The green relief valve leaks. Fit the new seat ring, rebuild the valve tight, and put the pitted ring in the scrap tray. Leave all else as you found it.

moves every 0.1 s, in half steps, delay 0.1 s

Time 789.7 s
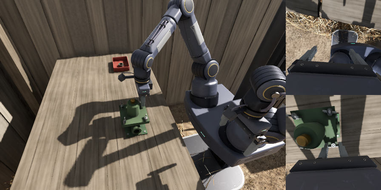C541 R498639396500600500481500598033e540548454 L575618332500600500471500596110e651553315

hold
R502500501500542500500
R502500501500586500500
R502500501500602500500
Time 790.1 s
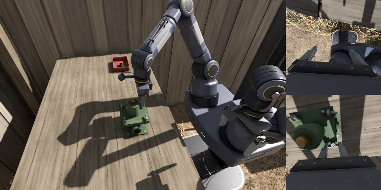C541 R498639396500600500493500600033e540548453 L575618332500600500471500596110e651553315

R502500501500598500511
R502500501500560500500
R502500501500520500500
R502500501500504500500
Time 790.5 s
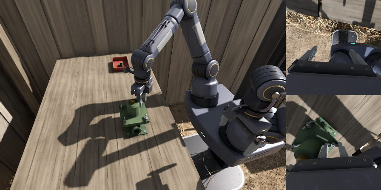C541 R497639396500600500554500584033e542546450 L575618332500600500471500596110e651553315

hold
hold
R502498501500492500500
R500498500500456500500
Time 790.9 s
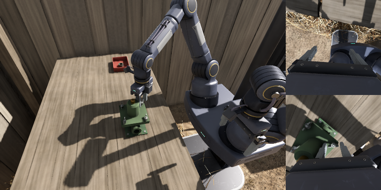C541 R498639396500600500555500583044e542546450 L575618332500600500471500596110e651553315

R499498502500418500500
R500498504500400500500
R497498505500396500500
R492498503500394500500
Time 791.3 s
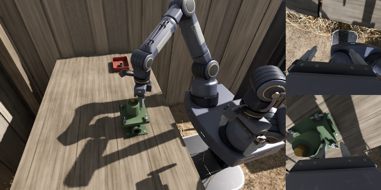C541 R497639396500600500508500600044e541547452 L575618332500600500471500596110e651553315

R483498498500396500500e473520513
R474500489500398500500
R467500486500402500500
R464500500502438501500
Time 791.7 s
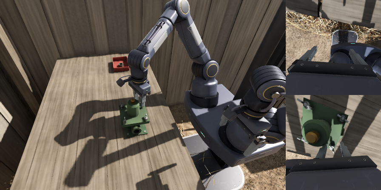C541 R493639395500600500435500576044e535551455 L575618332500600500471500596110e651553315

R467500522
R482498540499498502500
R501498552
R528500547
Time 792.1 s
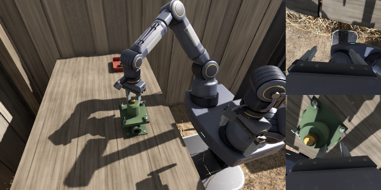C541 R487639398500600500417500555044e533553456 L575618332500600500471500596110e651553315

R544500533
R547498505
R537498480
R518500460
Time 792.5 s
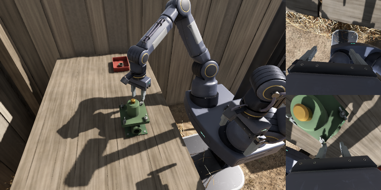C541 R494639405499600500417499556043e539550461 L575618332500600500471500596110e651553315

R498500450
R475500456
R459498471
R457500501500500500500
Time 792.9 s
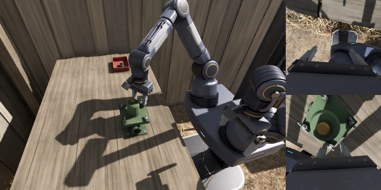C541 R494639396500600500417500555044e535551456 L575618332500600500471500596110e651553315

R468500524
R487500545
R507498553
R532498543
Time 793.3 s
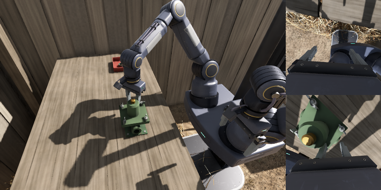C541 R487639399500600500417500555044e533553456 L575618332500600500471500596110e651553315

R545500527
R545500500
R533498474
R513498455
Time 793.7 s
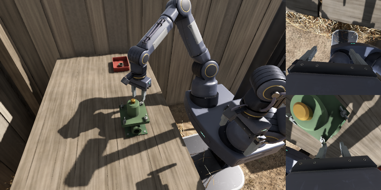C541 R494639404499600500417499556043e539550461 L575618332500600500471500596110e651553315

R493498447e464518473
R470500458
R455500478
R459500506
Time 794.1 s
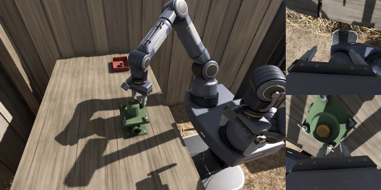C541 R493639395500600500417500555044e534552456 L575618332500600500471500596110e651553315

R471498530
R492498547
R516500553
R539500539
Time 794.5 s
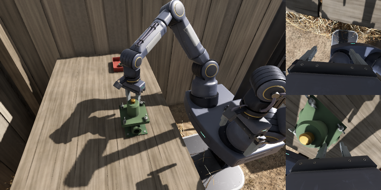C541 R487639400500600500417500555044e533553457 L575618332500600500471500596110e651553315

R547500521
R540498491
R527498469
R508498453
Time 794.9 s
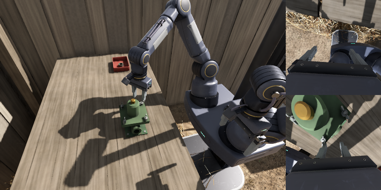C541 R495640404499600500417499556043e539550461 L575618332500600500471500596110e651553315

R489498450
R486500466
hold
hold
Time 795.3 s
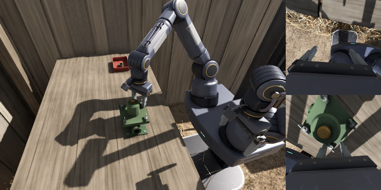C541 R494640395500600500417500555044e534552455 L575618332500600500471500596110e651553315

hold
R481498497
R462498496
R462500514
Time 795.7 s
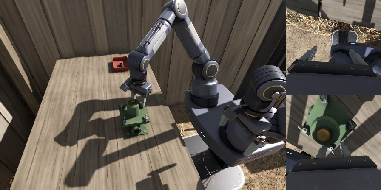C541 R493640395500600500417500555044e533552455 L575618332500600500471500596110e651553315

R475500537
R500498549
R522498551
R540498536
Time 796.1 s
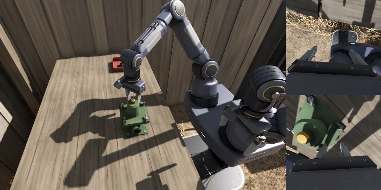C541 R488640402500600500417500556044e535552459 L575618332500600500471500596110e651553315

R547500512
R539500484
R529500465
R523498467
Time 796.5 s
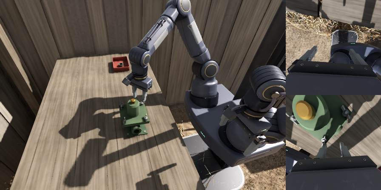C541 R495640404499600500417499556043e539550460 L575618332500600500471500596110e651553315

R520498478
R507498481
R492500480500500500460
R490500488500500500460
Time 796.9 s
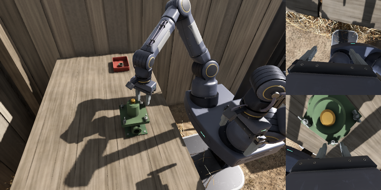C541 R499640398500600500417500555044e538550458 L575618332500600500471500596110e651553315

R497498496500500500460
R502498501
hold
R502500501500500500466
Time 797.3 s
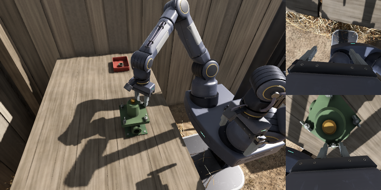C541 R497640396500600500417500555034e536551456 L575618332500600500471500596110e651553315

R502500501500508500500
R502500501500544500500
R502500501500584500500e508494493
R502500501499604502500
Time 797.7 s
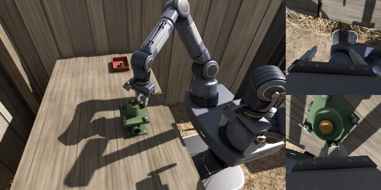C541 R497640396500600501425500566033e537550456 L575618332500600500471500596110e651553315

R502500501499602502500
R502500501500580500500
R501500503500554500500
R501500503500542500500
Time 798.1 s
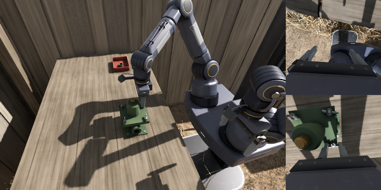C541 R497640396500600500486500599033e539548453 L575618332500600500471500596110e651553315

R501500503500536500500
R501500503499522502500
R501500503499510502500
hold
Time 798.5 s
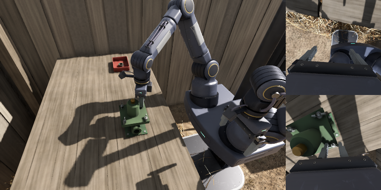C541 R497640396500600500510500599033e540548452 L575618332500600500471500596110e651553315

hold
R501500503500502500511
hold
hold
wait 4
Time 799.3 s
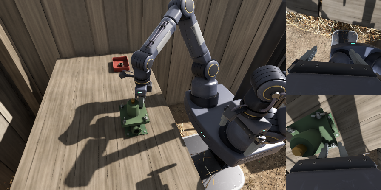C541 R497640396500600500512500599033e540548452 L575618332500600500471500596110e651553315

hold
hold
R501498498
R501488498
R502470501
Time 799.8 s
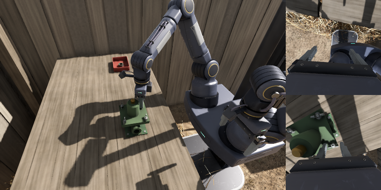C541 R497640396500600500512500599044e540548452 L575618332500600500471500596110e651553315

R502446501
R502420501
R511404505
R524398514
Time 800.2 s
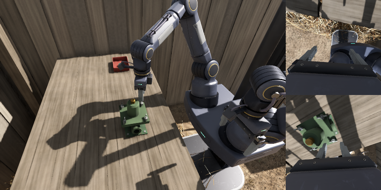C541 R497626396499600500512500599044e544546454 L575618332500600500471500596110e651553315

R535404524500500500540
R542420528500500500540
R534446521500500500540
R517476511501500498540
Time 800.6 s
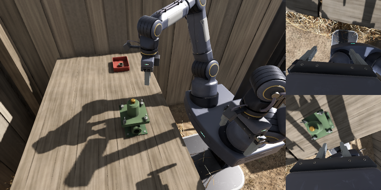C541 R505607401499600500512500599044e554542460 L575618332500600500471500596110e651553315

R503496504501500498540
R499500502500500500540
R502500501500500500540
R502500501500500500526
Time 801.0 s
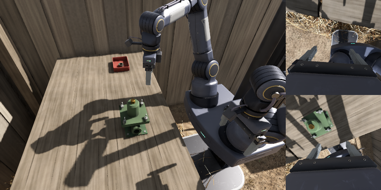C541 R506606401500600500512500599091e556542461 L575618332500600500471500596110e651553315

hold
hold
hold
hold
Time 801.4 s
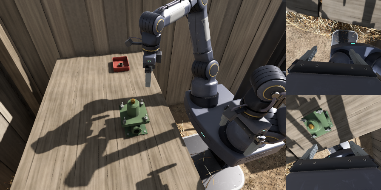C541 R506606401500600500512500599110e556542461 L575618332500600500471500596110e651553315

hold
hold
hold
hold
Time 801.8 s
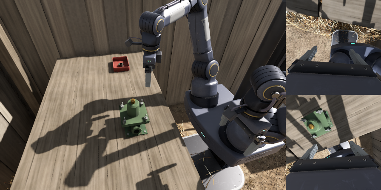C541 R506606401500600500512500599110e556542461 L575618332500600500471500596110e651553315

hold
hold
hold
hold
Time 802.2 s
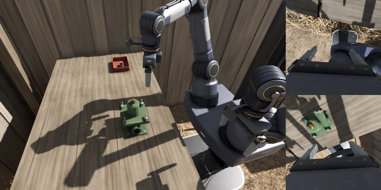C541 R506606401500600500512500599110e556542461 L575618332500600500471500596110e651553315

done
